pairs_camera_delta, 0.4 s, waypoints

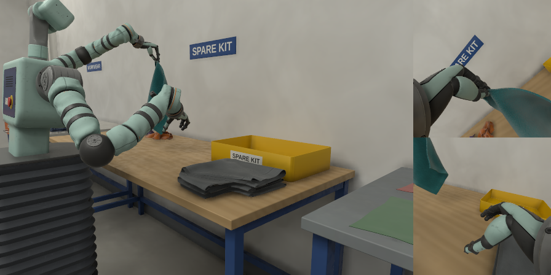R -127 -35 1151, -40 68 62, 73 -18 66, 70, tips 12 -2 105, 18 81 105, 4 81 105. L -252 -393 1535, 32 85 42, -67 52 -53, 0, tips 13 -35 104, 18 -41 105, 4 -41 106. Base. Camera 349, 0 -99 -16

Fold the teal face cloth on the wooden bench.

R: position x=-1 y=+0 z=+1 rotation rx=-0.1 ry=+0.0 rz=+0.0 thumb thumb_x=+0 thumb_y=+0 thumb_z=-1 index index_x=+0 index_y=+0 index_z=+0 middle middle_x=+0 middle_y=+0 middle_z=+0 | L: position x=-1 y=+0 z=+1 rotation rx=-0.1 ry=+0.0 rz=-0.1 thumb thumb_x=+4 thumb_y=-29 thumb_z=-15 index index_x=-3 index_y=+18 index_z=-9 middle middle_x=+0 middle_y=+12 middle_z=-7 | base forward=-1 left=-21 turn_left=+0.0
